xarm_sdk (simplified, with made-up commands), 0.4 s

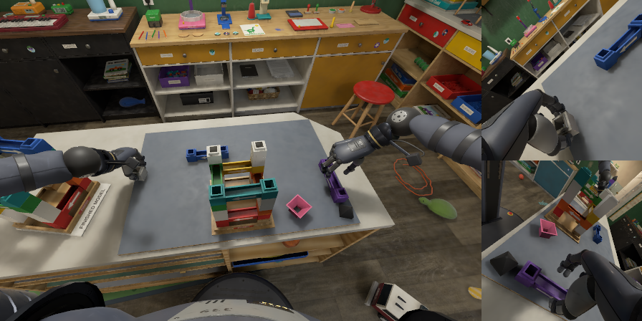R 502 -286 69, 0 0 -100, -17 99 0, 48, tips 15 15 124, 24 78 125, 6 78 125, -10 40 66, -21 39 60. L 475 379 48, 0 0 -100, -100 -4 0, 31, tips 14 -23 124, 24 -68 126, 7 -69 125, -10 -40 60, -21 -40 54. Base. Head 4 53. Camera 125 5 609, 60 4 -80, 7 -100 0
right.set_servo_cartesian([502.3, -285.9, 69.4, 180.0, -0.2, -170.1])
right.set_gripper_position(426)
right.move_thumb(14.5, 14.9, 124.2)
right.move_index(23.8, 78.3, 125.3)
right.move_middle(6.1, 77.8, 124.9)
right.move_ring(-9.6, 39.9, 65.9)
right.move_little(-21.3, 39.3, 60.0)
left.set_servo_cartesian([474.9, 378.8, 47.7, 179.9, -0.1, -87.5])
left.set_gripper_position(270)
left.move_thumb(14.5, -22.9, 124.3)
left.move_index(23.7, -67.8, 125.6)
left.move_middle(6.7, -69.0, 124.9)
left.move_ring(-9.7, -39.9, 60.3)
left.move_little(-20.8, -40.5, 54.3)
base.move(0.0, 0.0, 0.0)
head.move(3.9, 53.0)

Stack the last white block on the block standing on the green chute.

right.set_servo_cartesian([501.9, -286.1, 69.6, 180.0, -0.2, -170.1])
right.set_gripper_position(428)
right.move_thumb(14.6, 14.8, 124.2)
right.move_index(23.8, 78.5, 125.3)
right.move_middle(6.0, 78.6, 124.9)
right.move_ring(-9.6, 39.8, 65.9)
right.move_little(-21.2, 39.4, 60.0)
left.set_servo_cartesian([473.2, 351.8, 139.4, 180.0, -0.1, -86.0])
left.set_gripper_position(140)
left.move_thumb(16.9, -47.7, 117.3)
left.move_index(21.9, -54.1, 121.9)
left.move_middle(5.4, -58.6, 121.4)
left.move_ring(-9.8, -40.4, 57.6)
left.move_little(-20.9, -40.4, 52.6)
head.move(3.7, 53.0)
